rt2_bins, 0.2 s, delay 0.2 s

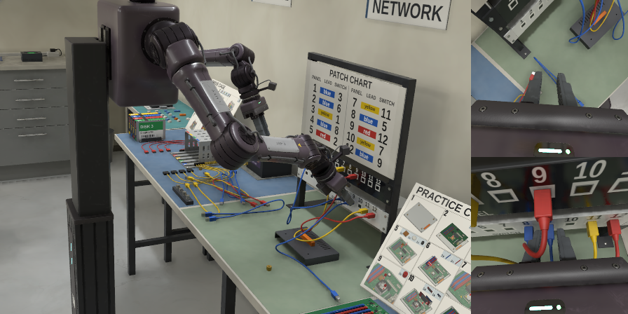R 613 -281 162, 68 1 -74, 1 -100 0, 23. L 488 45 287, 28 -32 -90, -76 -64 -1, 23. Base. Camera -369 -1571 805, 40 86 -31, 91 -41 4

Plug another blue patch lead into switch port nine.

0 100 128 141 128 128 128 202 128 128 128 128 128 128 202 128 128 128
